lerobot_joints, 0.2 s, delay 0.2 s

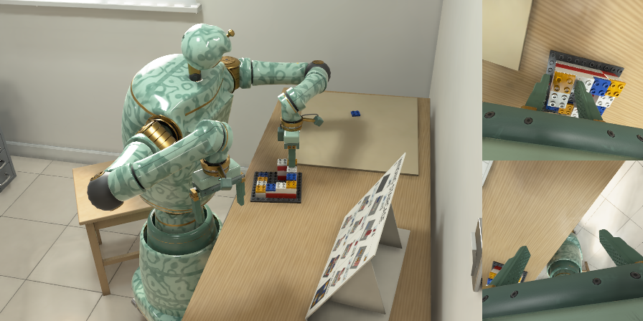R joints 152 79 -108 112 -130 148 -171, 404 -411 234, 0 0 -100, -55 -83 -1, 110. L joints 101 28 -81 122 -130 120 72, 414 74 80, 1 -1 -100, 33 -94 2, 40. Torso joints 205. Base. Camera 971 -1417 1144, -37 74 -56, 91 42 -5
{"right_j1.pos": 151.8, "right_j2.pos": 79.0, "right_j3.pos": -107.7, "right_j4.pos": 112.3, "right_j5.pos": -130.3, "right_j6.pos": 148.0, "right_j7.pos": -170.7, "right_grip.pos": 100, "left_j1.pos": 101.1, "left_j2.pos": 28.2, "left_j3.pos": -81.3, "left_j4.pos": 121.6, "left_j5.pos": -130.2, "left_j6.pos": 119.5, "left_j7.pos": 71.7, "left_grip.pos": 36, "t1.pos": 205.3, "forward.pos": 0.0, "left.pos": 0.0, "turn_left.pos": 0.0}

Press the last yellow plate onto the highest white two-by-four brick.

{"right_j1.pos": 151.8, "right_j2.pos": 79.0, "right_j3.pos": -107.7, "right_j4.pos": 112.3, "right_j5.pos": -130.3, "right_j6.pos": 148.0, "right_j7.pos": -170.6, "right_grip.pos": 100, "left_j1.pos": 102.2, "left_j2.pos": 28.2, "left_j3.pos": -80.8, "left_j4.pos": 121.3, "left_j5.pos": -129.2, "left_j6.pos": 120.4, "left_j7.pos": 71.2, "left_grip.pos": 36, "t1.pos": 205.5, "forward.pos": 0.0, "left.pos": 0.2, "turn_left.pos": 0.0}
